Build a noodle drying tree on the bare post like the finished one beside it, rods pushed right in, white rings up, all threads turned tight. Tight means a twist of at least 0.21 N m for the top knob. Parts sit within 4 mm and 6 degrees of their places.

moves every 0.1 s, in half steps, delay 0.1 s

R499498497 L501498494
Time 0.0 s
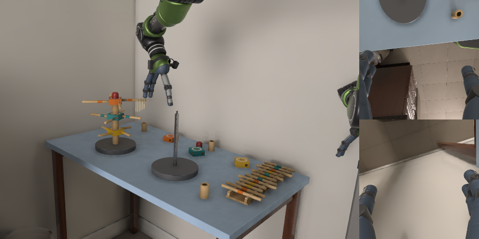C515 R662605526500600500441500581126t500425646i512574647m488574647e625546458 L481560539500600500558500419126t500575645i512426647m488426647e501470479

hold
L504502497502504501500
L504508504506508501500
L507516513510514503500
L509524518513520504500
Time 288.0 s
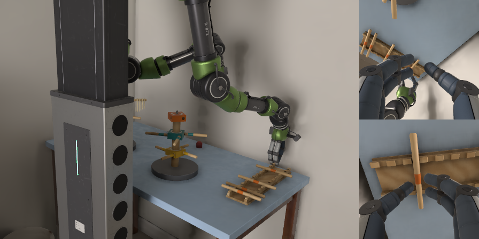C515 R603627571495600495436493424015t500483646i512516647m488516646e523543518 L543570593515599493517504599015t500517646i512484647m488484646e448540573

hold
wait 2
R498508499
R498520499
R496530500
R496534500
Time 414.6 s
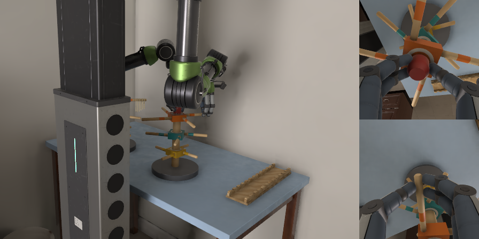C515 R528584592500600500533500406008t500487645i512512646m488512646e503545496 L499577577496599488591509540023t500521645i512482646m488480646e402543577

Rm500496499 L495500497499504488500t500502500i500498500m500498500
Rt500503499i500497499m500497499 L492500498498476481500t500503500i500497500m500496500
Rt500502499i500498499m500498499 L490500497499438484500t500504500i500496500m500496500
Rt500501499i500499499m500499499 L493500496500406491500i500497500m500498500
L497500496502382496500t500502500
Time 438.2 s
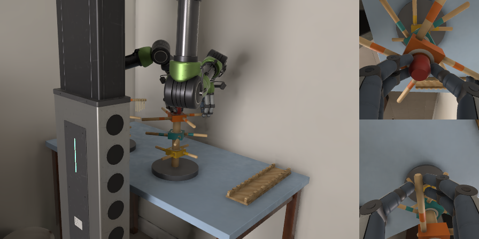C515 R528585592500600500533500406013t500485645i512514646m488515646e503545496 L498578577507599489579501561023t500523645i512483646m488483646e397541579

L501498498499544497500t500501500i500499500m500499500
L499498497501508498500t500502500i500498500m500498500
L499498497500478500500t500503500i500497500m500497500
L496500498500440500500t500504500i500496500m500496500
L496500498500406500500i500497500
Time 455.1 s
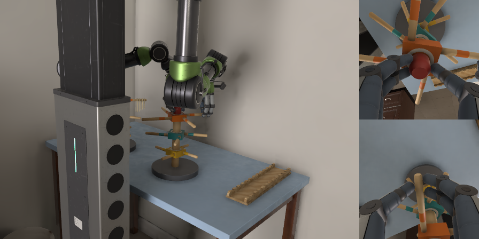C515 R528585592500600500533500406013t500485645i512514646m488515646e503545496 L498577577506599487592500540027t500526645i512482647m488480647e395541577

L497500496500400500500m500498500
L499500497500384500500i500494500m500496500
L501498498503382499500t500497501i500503501m500504501
L501498498503392499500i500503501
L500498496502414501500
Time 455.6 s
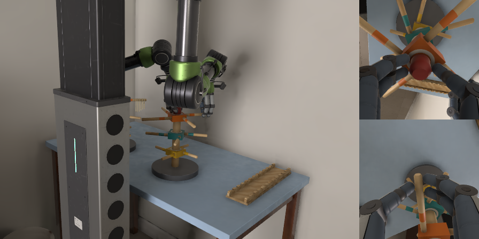C515 R528585592500600500533500406013t500485645i512514646m488515646e503545496 L498577577512599493544501590034t500528645i512478646m488477646e401543581

L500498496500444500500t500496500i500505500m500506500
L499498497500476500500t500495500i500506500m500501499
L498498499500506500500t500499500i500501500m500502499
L497498501499540502500t500494498i500505498m500506498
L497500501499574502500t500489496i500509496m500510497
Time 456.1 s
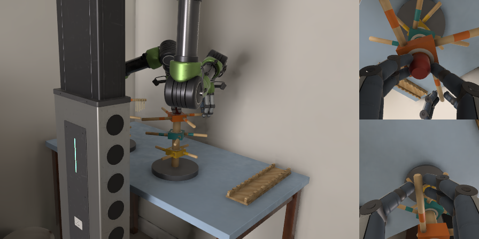C515 R528585592500600500533500406013t500485645i512514646m488515646e503545496 L498577577514599499507500600026t500524646i512483648m488481647e408544581

L497500501500600500500
L497498501501618498500t500489497m500510497
L500498500501618498500t500488496i500510497m500511497
L500498500501608498500t500486495i500510496m500511496
L500498500500586496500t500493498i500505498m500506498
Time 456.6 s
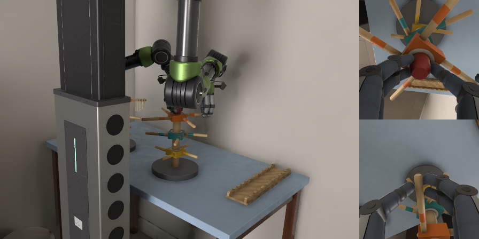C515 R528585592500600500533500406013t500485645i512514646m488515646e503545496 L498577577508599490570501571023t500523645i512484646m488483647e398542580

L500498500500558496500t500499500i500499500m500499500
L499498497499524497500t500502500i500498500m500498500
L499498497501494498500t500503500i500497500m500497500
L497498496500460500500t500504500i500496500m500496500
L496500498500426500500t500504500i500496500m500496500
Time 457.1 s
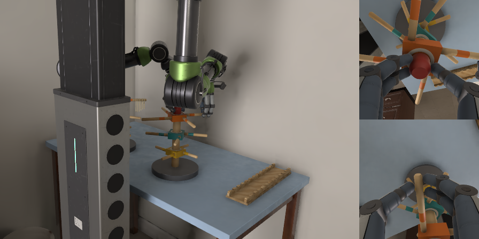C515 R528585592500600500533500406013t500485645i512514646m488515646e503545496 L498577577505599487592500540028t500526645i512482647m488481647e395541577

L497500496500400500500
L499500497500384500500t500500499i500495500m500496500
L502498496501382498500t500495500i500505500m500505500
L502496496503392499500t500496500i500505500
L502496496502414501500t500496501
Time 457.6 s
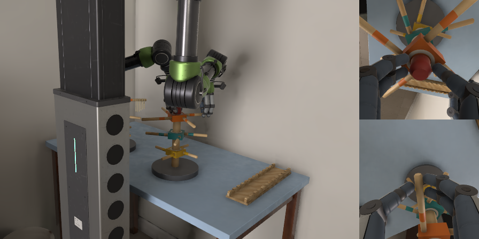C515 R528585592500600500533500406013t500485645i512514646m488515646e503545496 L497578577512599493544501590034t500528645i512477647m488476647e401543581

L499498497502444501500t500496501i500505500m500506500
L499498497500476500500t500498500i500501500m500501500
L498500499500506500500t500495498i500505498m500505498
L500500500499540502500t500490496i500509497m500509497
L499500502499574502500t500485494i500512495m500512495
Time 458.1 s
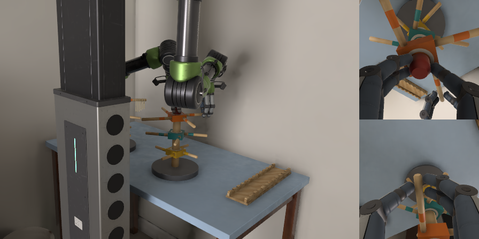C515 R528585592500600500533500406013t500485645i512514646m488515646e503545496 L498577577514599499507500600026t500525646i512482647m488481647e408544581

L499500502500602500500t500486495
L500498500501616498500t500486495i500512496m500512496
L500498500499616497500
L500498500499608497500
L500496500500584496500t500493498i500506498m500506498
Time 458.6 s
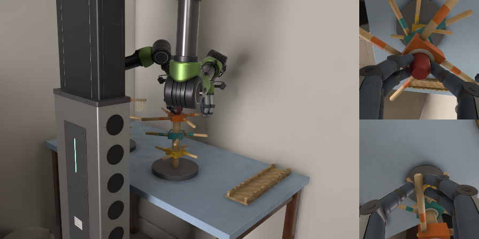C515 R528585592500600500533500406013t500485645i512514646m488515646e503545496 L498578577508599490570501571023t500523645i512483646m488483646e398542580

L501496498500556496500t500499500i500499500m500499500
L499498497501524498500t500501500i500498500m500498500
L499498497501494498500t500503500i500497500m500497500
L497500496500460500500t500504500i500497500m500496500
L496500498500426500500
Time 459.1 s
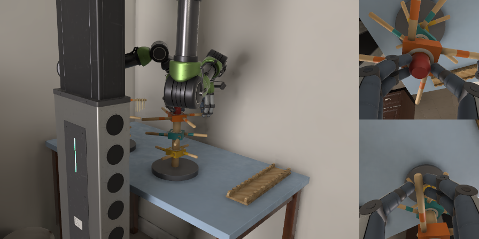C515 R528585592500600500533500406013t500485645i512514646m488515646e503545496 L498577577505599487592500540028t500525645i512481647m488480647e395541577

L497500496500400500500m500498500
L499498497500384500500t500499500i500495500m500496500
L502498496501382498500t500496501i500505500m500505500
L502498496503392499500i500505500
L500498496502414501500t500496500i500505500
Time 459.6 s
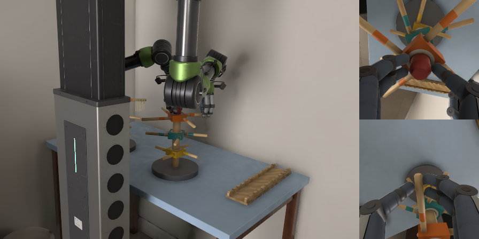C515 R528585592500600500533500406013t500485645i512514646m488515646e503545496 L498577577512599493544501590033t500527645i512477647m488477647e401543581

L499498497502444501500t500494500i500505500m500502500
L498498499500476500500t500499500i500505500m500500499
L498500499500506500500t500497499i500502499m500503499
L498500499499540502500t500492497i500506497m500508497
L498500499499574502500t500488496i500508497m500511497
